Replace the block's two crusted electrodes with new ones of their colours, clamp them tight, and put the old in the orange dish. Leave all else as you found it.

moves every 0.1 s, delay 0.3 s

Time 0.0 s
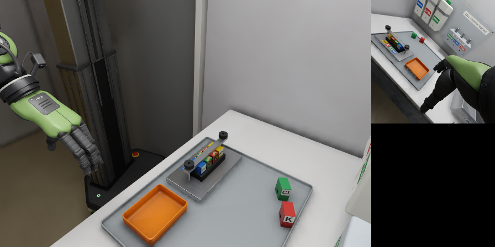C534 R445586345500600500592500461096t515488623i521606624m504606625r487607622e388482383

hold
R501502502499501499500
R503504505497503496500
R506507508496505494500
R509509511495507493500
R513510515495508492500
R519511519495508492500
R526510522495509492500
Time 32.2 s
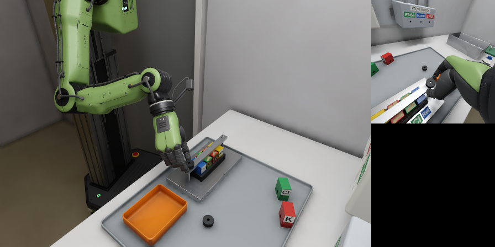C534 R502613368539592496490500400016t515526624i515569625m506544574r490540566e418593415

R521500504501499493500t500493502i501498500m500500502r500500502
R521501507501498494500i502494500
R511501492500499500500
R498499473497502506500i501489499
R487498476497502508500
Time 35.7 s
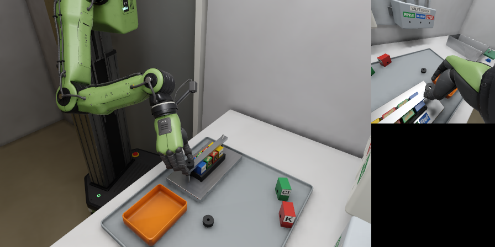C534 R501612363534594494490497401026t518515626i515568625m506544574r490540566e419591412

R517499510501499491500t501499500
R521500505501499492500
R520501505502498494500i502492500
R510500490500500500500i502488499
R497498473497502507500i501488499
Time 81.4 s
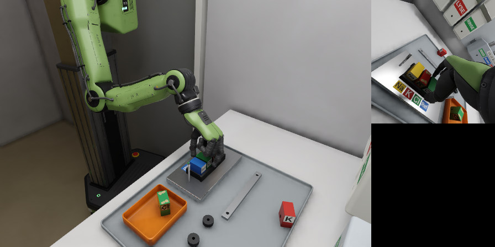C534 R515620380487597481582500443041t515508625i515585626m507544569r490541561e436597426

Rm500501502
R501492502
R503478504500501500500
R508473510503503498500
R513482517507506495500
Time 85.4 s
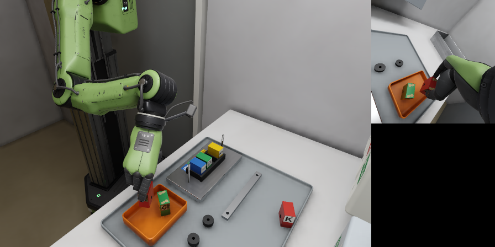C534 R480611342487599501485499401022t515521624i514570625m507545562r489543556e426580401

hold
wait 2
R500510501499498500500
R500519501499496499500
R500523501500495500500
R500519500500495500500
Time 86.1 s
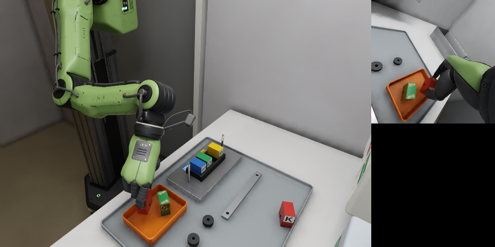C534 R479614341488599502482500402022t515521624i514570625m507545562r489543556e426581401

R501511500
R501504501
hold
hold
R500500500t500516497i503483496
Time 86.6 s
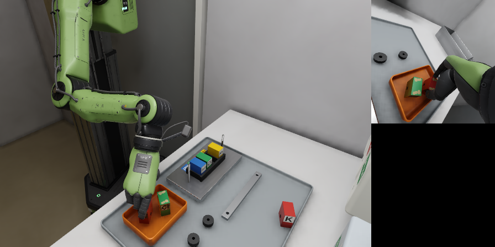C534 R479623341488599501489500401022t515521624i514570625m507545562r489543556e424583404

Rt500506499i501494499
Rt500499500i500501500
Rt501498500i500502500
Rt501497500i500503500
Rt500496500i500504500
Rt500492500i500509500m500499505r500498504
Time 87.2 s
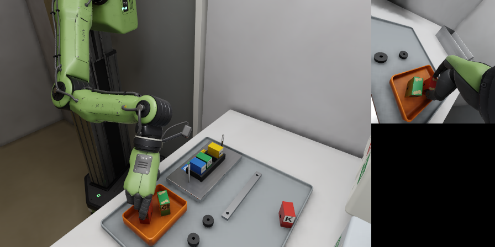C534 R479623341488599501489500401024t515519624i515571625m507545562r489543556e424583404

Rt499495500m500499506r500499505
Rt500498500m499501507r501499505
Rm499500506r501499506
Rm500500505
Rm500499504r500499504
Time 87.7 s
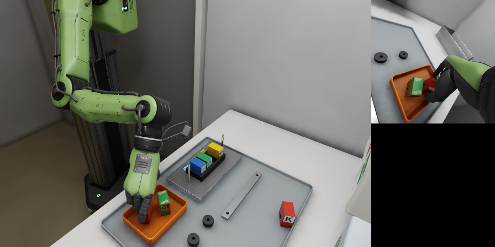C534 R479623341488599501489500401035t515512624i514580626m507544566r489541559e424583404

R500497500
R502483500500500502500
R503469500500500503500
R503460500500500504500
R502462500501500503500
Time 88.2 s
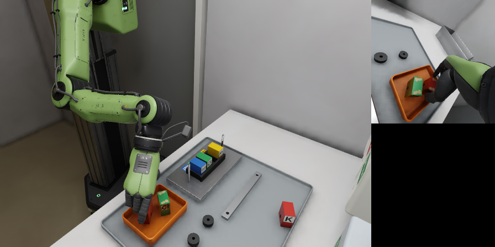C534 R479623341488599501489500401035t515513624i514581625m506544574r490540565e424583404

R501475500501500502500
hold
hold
hold
hold
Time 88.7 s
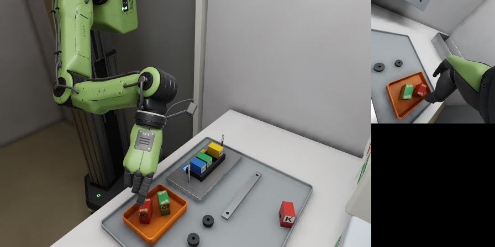C534 R480607341484599501489500401035t515513624i514581625m506544574r490540566e428579400

B500500501
B500500508
B500500522
B500500539
B500500553
R502499501 B500500564
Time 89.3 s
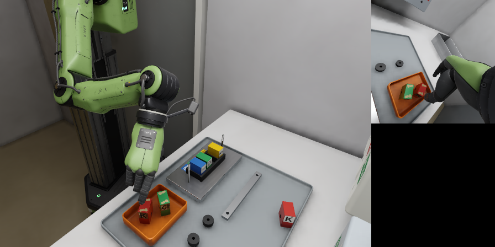C534 R482607342483599501491500400035t515513624i514581625m506544574r490540566e428579400

B500500571
R500500501 B500500575
R500500501 B500500576
B500500572
B500500565
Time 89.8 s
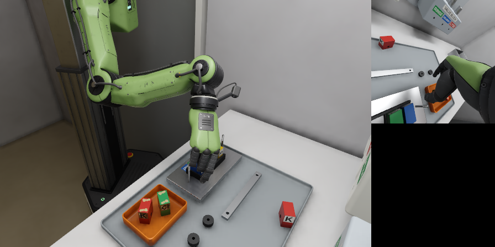C534 R516606359483599498512500401035t515513624i514581625m506544574r490540566e449579403

B500500553
R499500500 B500500539
R499500499 B500500524
R499500499
R499500499
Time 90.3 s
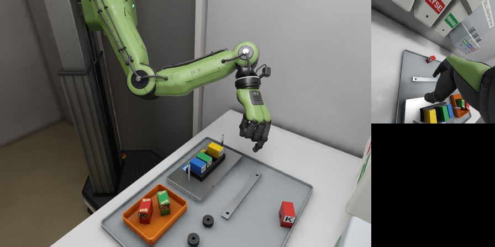C534 R548607385484599494534500406035t515513624i514581625m506544574r490540566e473579414

hold
hold
hold
R500495493495497494500t500498500i500501500
R501491484490495488500t500495500i500505500
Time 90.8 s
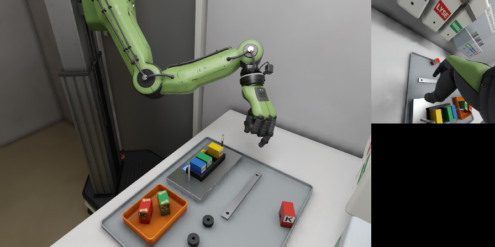C534 R550607389484599494537500407035t515513624i514581625m506544574r490540566e477579416

R503492466488497484500
R506497452490500483500
R509505444494505484500
R509511444499510487500
R508513449503514489500
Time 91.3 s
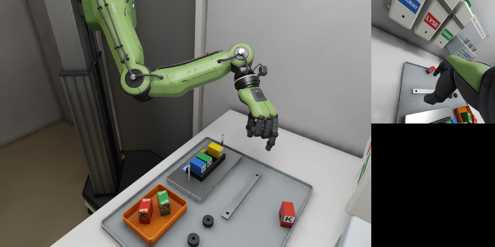C534 R553604376504598479538479410042t515508624i514586625m506544574r490540566e468576408

R506513455506515490500
R505513462508517490500
R503513468509518490500
R502512475511519491500
R501511480511519492500
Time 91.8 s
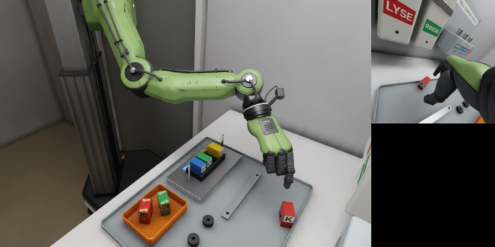C534 R557610352518597481515478404042t515508624i514586625m506544574r490540566e472572406

R501508486510515494500
R500507491508511495500
R500503496505506497500
hold
R499499500500500500500
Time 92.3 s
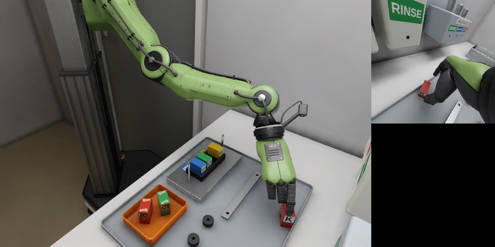C534 R559615342527596493484497401042t515508624i514586625m506544574r490540566e486564409

hold
hold
hold
R502508500499500496500t500509500i500492500
R504516500498500492500t500513500i500489500
R505522500498500490500t500512500i500489500
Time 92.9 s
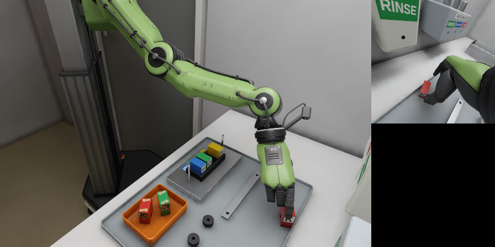C534 R559616341528596494480500402042t515508624i514586625m506544574r490540566e488562410

R504519500498500490500t500510500i500488500
R503512500499500493500t500508500i500487500
Rt500496500
Rt501503499i501496499
Rt501509498i502494498m500500497r500500497
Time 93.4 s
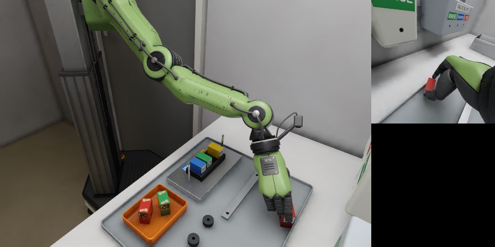C534 R561623341540591492480500402023t515520625i515574626m506544574r490540566e487565411

R500501501t501512498
Rt501513498i501492498m500500497r500500497
R500496503500500501500i501491498m500500497r500500497
R501487507500501503500t501510498m500500497
R502485517499502503500i501490498m500500497r500500497
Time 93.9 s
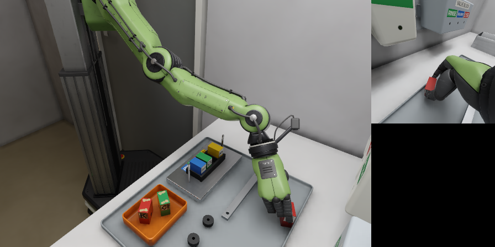C534 R562624341542590492480500402023t515520624i515571626m506544572r490540563e486566411

R501491531
R500503536500500499500m500500497r500501497
R501512528500499497500
R501514515501498497500
R501509506m500501497r500501499
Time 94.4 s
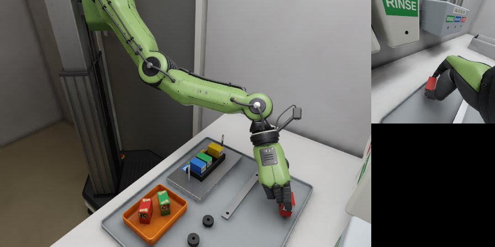C534 R562620348539591490479499402022t515521624i515571626m506544568r490540559e482570411

hold
hold
Rt500509499r500501499
hold
R502500500501496506500
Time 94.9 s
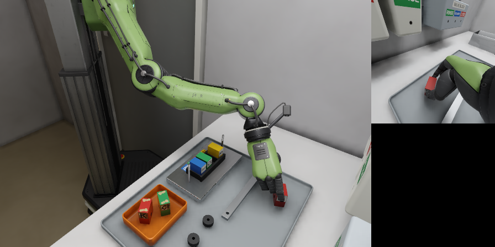C534 R562624355542590491480500402022t515521624i515571626m506545563r490542557e477575412

R504500499502490517500
R505500499502481524500
R505501499501473527500
R503501500498467526500
R502501501496463524500
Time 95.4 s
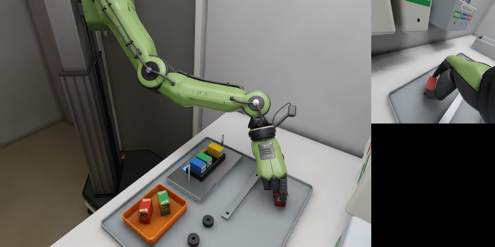C534 R563624355529596496490499401022t515521624i515571625m506545563r490543556e482573413

R502502502494464521500
R503502502493468517500
R502502502494476512500
R501502501496488506500
hold
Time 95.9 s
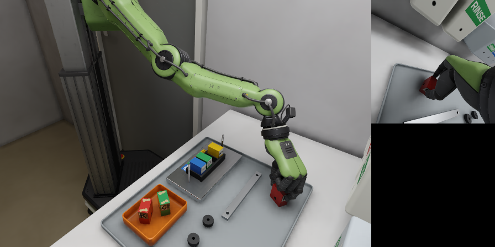C534 R563624356489599494546499411022t516521624i515571625m506545563r490543556e492565416

hold
Rt499513498i502488498
R500499500t500520495i503481495m500500501r500500501
R500487500499500501500t500523494i503478494
R500471500498500503500i503477493r500501500
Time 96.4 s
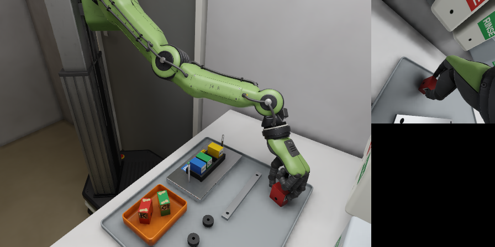C534 R563625356483598487560500420022t516521624i515571625m506545563r490543556e492565416

R500454500498500503500m500500499
R500446501498501503500t502522494
R500449500498500502500
R500461500499500502500
R500478500
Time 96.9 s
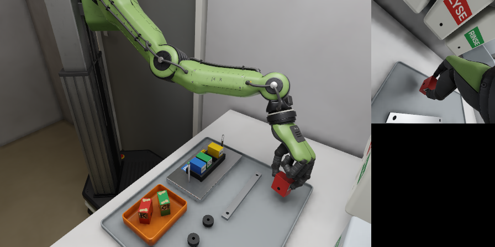C534 R563612356479597484560500420021t514522624i515571625m506545563r490544556e491565414

R500491500
hold
hold
B500500497
B500500486
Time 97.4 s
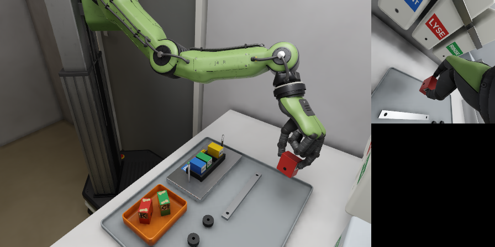C534 R563598356477596483560500420021t514522624i515571625m506545563r490544556e492561412

B500500470
R498500499 B500500453
B500500440
R498500498 B500500431
B500500426
R500499500 B500500424
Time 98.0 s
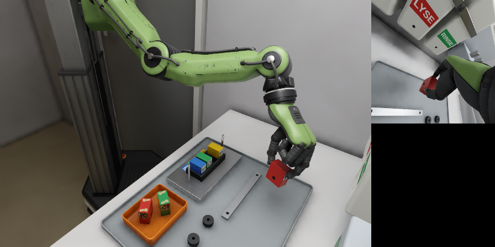C534 R552598346476596484554500416021t514522624i515571625m506545563r490544556e484561407

B500500426
B500500432
B500500443
B500500455
R501499502t503522494 B500500471
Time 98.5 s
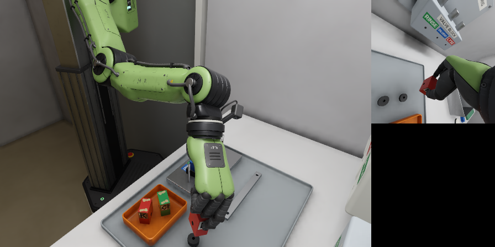C534 R505598316473596491530500405021t514522624i515571625m506545563r490544556e456560393

R502499502 B500500486
R503500502
hold
hold
hold
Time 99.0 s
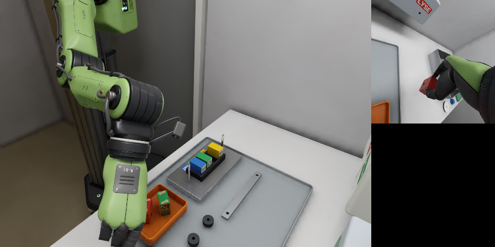C534 R477598306472596495516500401021t515522624i515571625m506545563r490544556e439561389

hold
R506495510500497502500
R512490521499494504500
R521488536499490505500
R526489547499487505500
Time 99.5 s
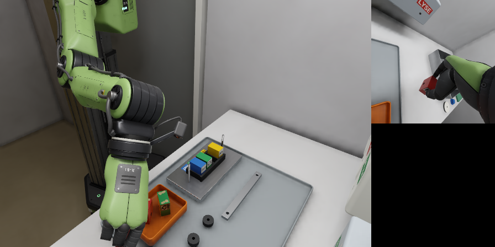C534 R477598307472596495516500401021t515522624i515571625m506545563r490544556e439561389

R531494556500485503500
R532500558501485502500
R533504559503486500500
R532506558503487498500
R532509559504487496500
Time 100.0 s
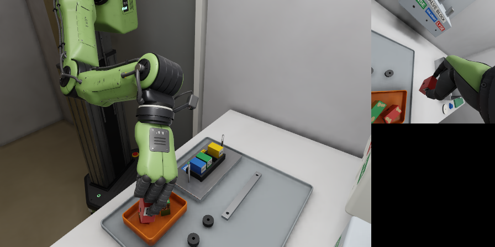C534 R487593325467594488534500406021t515522624i515571625m506545563r490544556e437570394

R532511558504487495500
R533512558505486494500
R532513557505486494500
R530516556506486494500
R528517553505487494500
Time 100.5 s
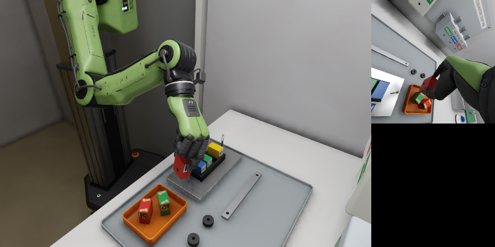C534 R503597355475596485556502417021t515522624i515571625m506545563r490544556e440582406

R523517542504489494500
R517514529503492495500
R509509516502495497500
R505504508
hold
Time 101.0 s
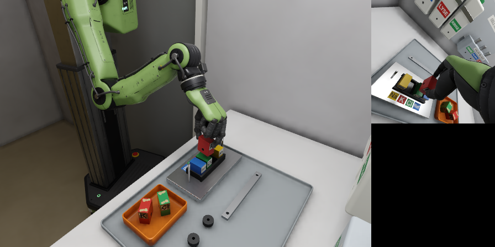C534 R518605383489599489575501434021t515522624i515571625m506545563r490544556e444594424

hold
hold
R500507500499497500500
R500515500497495500500
R499518500498495500500
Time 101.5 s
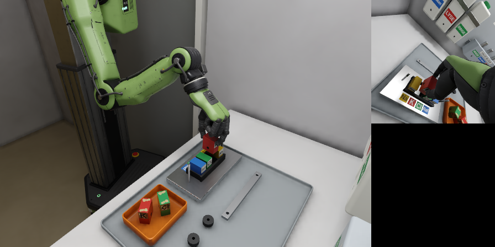C534 R520607386491599489577500436021t515522624i515571625m506545563r490544556e444595426

R500514500499497500500
R500511500
R500509500
R500505500
hold
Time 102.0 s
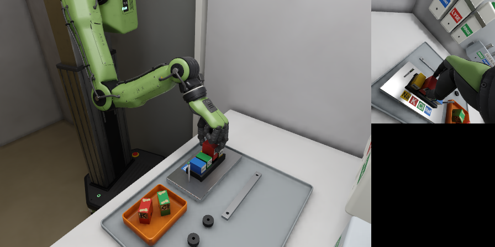C534 R520614386491599486581499441021t515522624i515571625m506545563r490544556e441596427

hold
R500508500
R500515500
R499513500
hold
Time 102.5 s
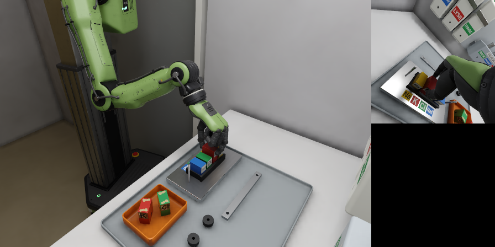C534 R520616386492599486581499441021t515522624i515571625m506545563r490544556e440597428

hold
R500500500500500500500
Rt501517497i502483496
Rt500506499i500494499
Rt500499500i500501500
Rt500498500i500502500
Rt500497500i500503500
Rt500496500i500504500
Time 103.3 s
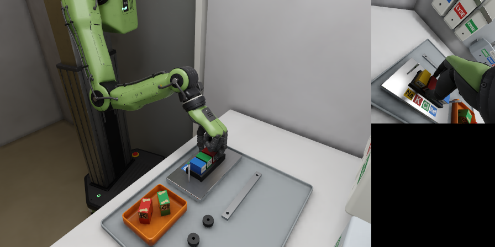C534 R520620386492599486581499441022t515521624i515571625m506545563r490544556e438598429

Rt500492500i500508500m500499505r500498504
Rt500494500m500498507r500497506
Rm500499509r500497507
Rm500500506r500499505
Rm500501504r500500504
hold
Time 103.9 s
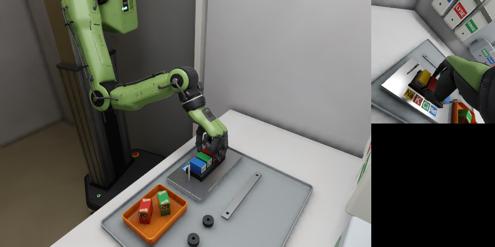C534 R520620386492599486581499441034t515513624i515580626m506543567r490542560e438598429

R501498501m500500502
R501489502m500500501
R502478502
R502473502
R501475501
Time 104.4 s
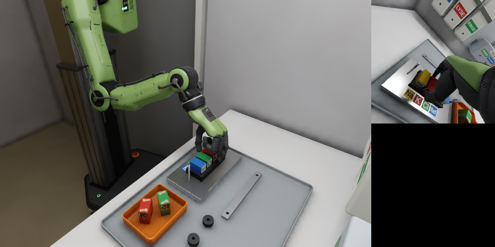C534 R520620386492599487581499441036t515512624i515581626m506544574r490541566e439598429

R500484501500500501500
hold
R500499500500500500500
hold
hold
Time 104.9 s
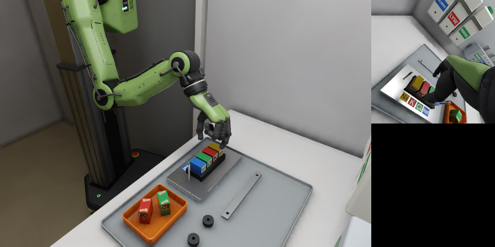C534 R520609387491599486581499441036t515512624i515581626m506544574r490541566e443596427

Rt500498500i500504500
Rt500491501i500512501
Rt500482500i500519499
Rt500479499i501519498
Rt500485498
hold
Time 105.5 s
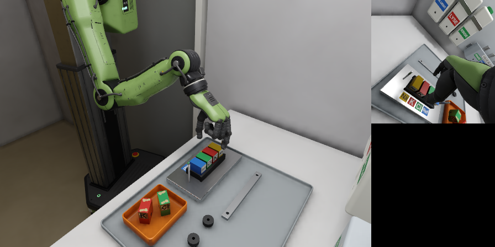C534 R520609387491599486581499441051t515503625i515593626m506544574r490541566e443595427

hold
hold
R502499498498499497500t500503501i499496501
R504498496495498493500t500512501i500489501
R506498492493497490500t500515500i500489501
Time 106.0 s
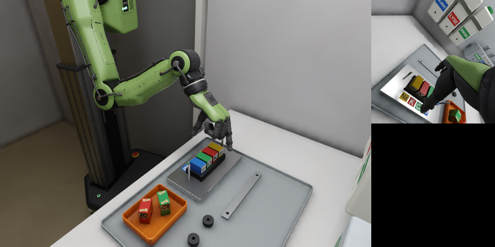C534 R520609387491599486581499441072t515488623i516605624m506544574r490541566e443595427

R509499487491497488500t500512499i500487495
R515502480491497488500t500509494i500487488
R519507475493498490500t501511488i501486483
R520510473496499494500t501511484i501489487
R519511474498501497500t501510488i501490494
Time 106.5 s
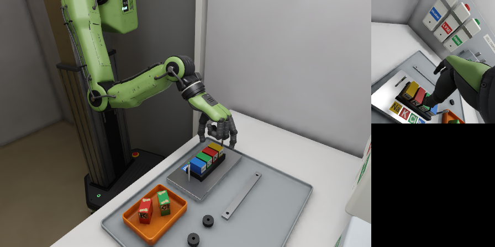C534 R524608382507597476582480446048t515503623i515588623m506544574r490541566e438597426

R517511478t501511494i501491499
R514512481501502501500t501510498i501495500
R512514483502502503500t500504499i500497500
R510515485503502504500
R509516488504502504500i500499500
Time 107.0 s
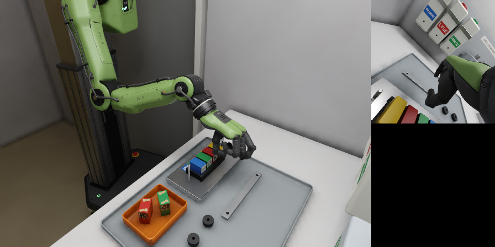C534 R534613369514595471580472447021t517521607i517570608m506544574r490541566e441594423

R508516490504502505500t500501500
R507516491505502506500t500501499i501496499m500500499
R506516492505502506500t500502500i500499500m500500501
R504516493505502506500t500503499i500497499m500500499
R503514495505501506500t500501500i499502500m500500501
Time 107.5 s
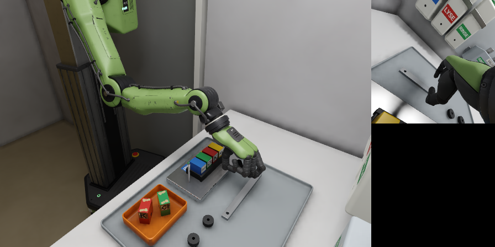C534 R539622363505597477580482442017t517524606i517568608m506544574r490541566e451589421

R502511496504501505500
R502507498503501503500
R501504499501500502500
hold
R499500500500500500500
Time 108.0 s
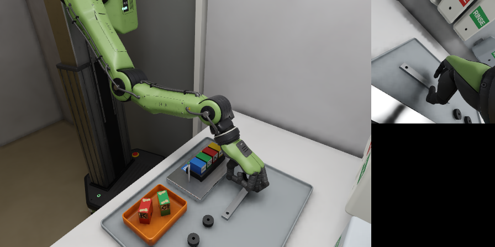C534 R541629360494599485579495439015t517526606i517568607m506543575r490541566e460583419

hold
hold
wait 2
R500507499
R500513498501501500500
R499516498
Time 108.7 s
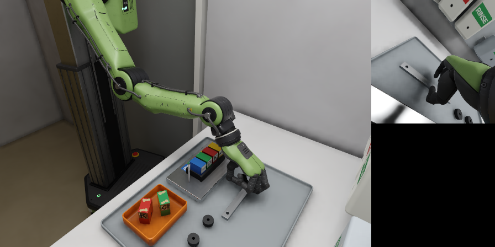C534 R541630360494599485579496439015t517526606i517568607m506543575r490541566e461582419

R500514498501501499500
R500509499
R500503500
hold
hold
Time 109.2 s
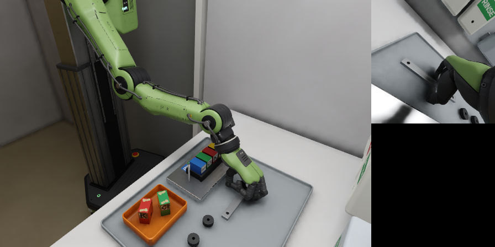C534 R540635359494599487578497438015t517526606i517568607m506543575r490541566e462581419

Rt501504501i501496501
hold
Rt501504500i501495500
Rt500503500i500495500
Ri500495500
Rt500502500i500495500
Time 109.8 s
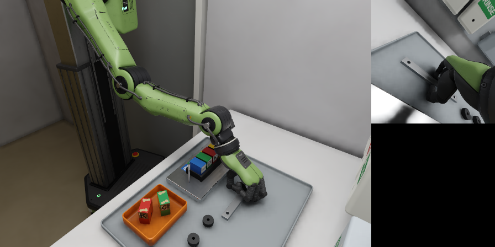C534 R541636359494599487578496438011t517529607i518566608m506543575r490541566e462581419

Rt500497500i501495500
Rt500500499i500498499m500500499
R499502500t501503498i501497498m500500497r500500498
Rt501506498i501496498r500500497
Rm500500497
Rt500505498i501494498m500500497r500500497
